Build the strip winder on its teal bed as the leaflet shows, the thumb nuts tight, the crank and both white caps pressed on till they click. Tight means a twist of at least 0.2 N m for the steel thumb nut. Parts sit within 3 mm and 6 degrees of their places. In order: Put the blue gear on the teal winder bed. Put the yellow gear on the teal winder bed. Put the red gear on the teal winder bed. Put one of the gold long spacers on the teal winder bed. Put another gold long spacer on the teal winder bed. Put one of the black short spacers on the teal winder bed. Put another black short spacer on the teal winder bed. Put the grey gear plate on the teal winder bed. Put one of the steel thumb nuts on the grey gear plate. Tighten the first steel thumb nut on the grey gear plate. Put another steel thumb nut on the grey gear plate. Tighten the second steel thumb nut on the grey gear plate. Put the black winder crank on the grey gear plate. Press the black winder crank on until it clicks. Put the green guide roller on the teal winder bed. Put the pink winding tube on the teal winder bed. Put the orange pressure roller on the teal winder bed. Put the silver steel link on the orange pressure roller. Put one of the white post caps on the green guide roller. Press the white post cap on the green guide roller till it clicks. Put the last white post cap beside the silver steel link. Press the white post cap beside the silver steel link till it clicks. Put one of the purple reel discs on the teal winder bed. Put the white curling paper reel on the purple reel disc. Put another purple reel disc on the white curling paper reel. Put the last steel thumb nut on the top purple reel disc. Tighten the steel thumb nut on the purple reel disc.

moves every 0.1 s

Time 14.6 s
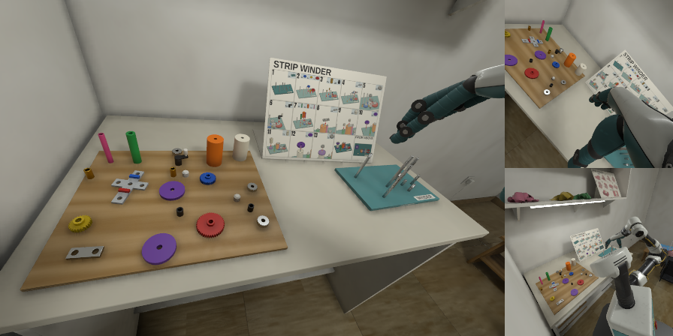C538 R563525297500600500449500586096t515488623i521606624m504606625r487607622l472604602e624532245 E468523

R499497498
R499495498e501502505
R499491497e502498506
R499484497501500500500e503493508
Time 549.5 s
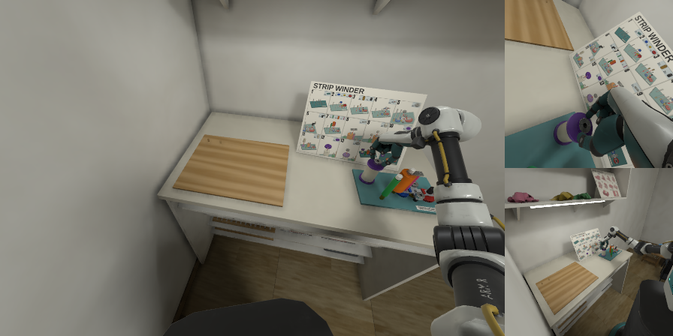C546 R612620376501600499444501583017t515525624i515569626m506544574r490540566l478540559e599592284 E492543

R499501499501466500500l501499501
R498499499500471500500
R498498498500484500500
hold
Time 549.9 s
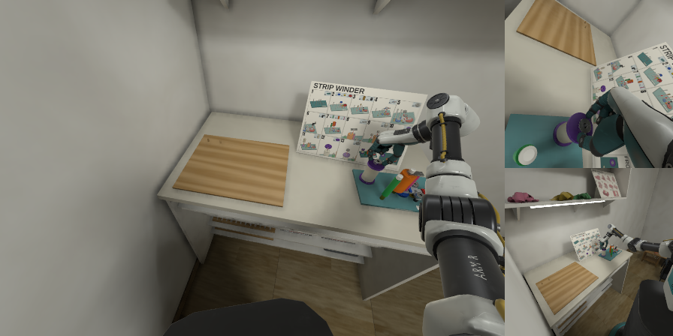C546 R612621376500600500420500560017t515525624i515569626m506544574r490540566l479539559e593584295 E492543

hold
hold
hold
hold
R498499498
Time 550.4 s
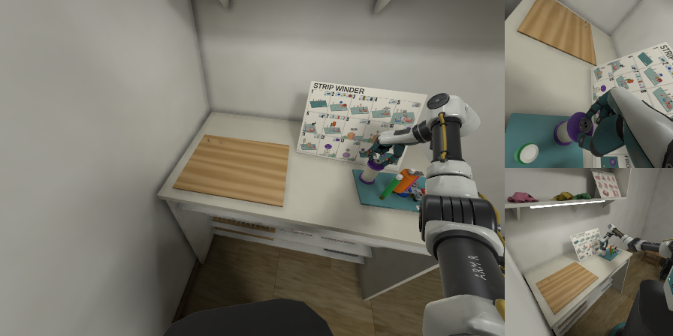C546 R612621376500600500420500560017t515525624i515569626m506544574r490540566l479539559e593584296 E492543

hold
hold
hold
Rt499504501i500494500
R499498498500501500500
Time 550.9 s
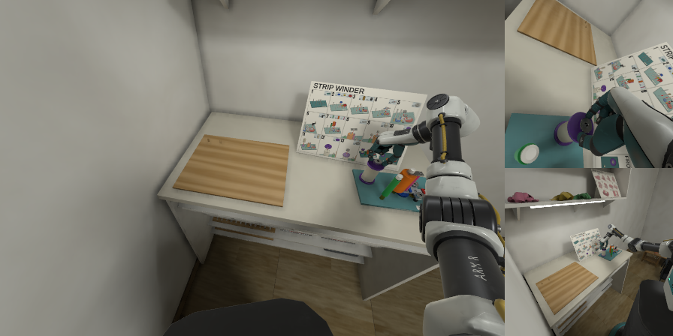C546 R612621376500600500420500560014t515526625i515566626m506544574r490540566l479539559e593584295 E492543

R498498498500502500500t499504500i500494500
R499498498500505500500t500502499i500498499
R500498498500517499500t501509498i501492498m500500499r500500499l500500499
R500498498500529499500t502515496i502486496m500500497r500500497l500500497
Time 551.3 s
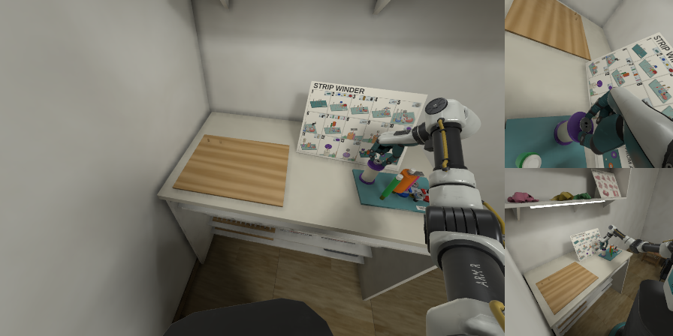C546 R612621375501600499432501573011t514528624i515564625m506544574r490540565l479539559e596587291 E492543

R499498497500536500500t503518494i503483494l501500497
R498498497501540501500t503517495i503483494m500500497r500500497l501501497
R498498498501544500500t504517495i503482494m500500497r500500497l501501498
R497498498500545500500m500500497l501501498
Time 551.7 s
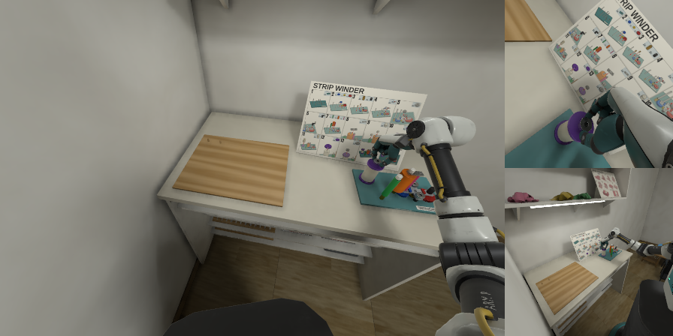C546 R612621375501600500484500599010t513530624i516564625m506544570r490540561l479540555e601595278 E492543

R497498498500549500500m500500497r500500497l500500498
R498498499500551500500
R498498499500554500500t505516495m500500497r500501497l500500498
R498498499500555500500
